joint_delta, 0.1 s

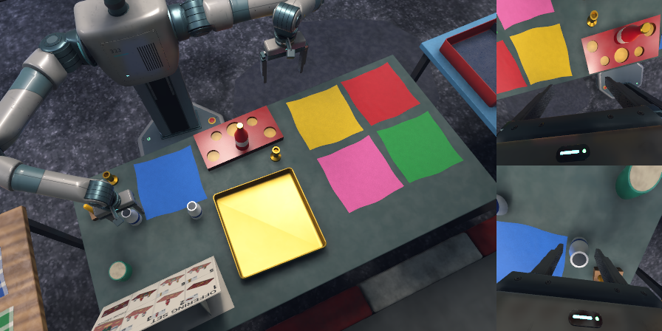R joints 97 39 -111 105 -89 73 -122, 592 -204 63, 0 0 -100, 12 -99 0, 79. L joints -35 84 67 134 110 -115 44, 313 484 267, 0 0 -100, 0 -100 0, 128. Torso joints 676. Base. Camera 1056 170 1274, -39 8 -92, 30 95 -4

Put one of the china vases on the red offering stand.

R482496490494481482502500 L499499499501499500500500
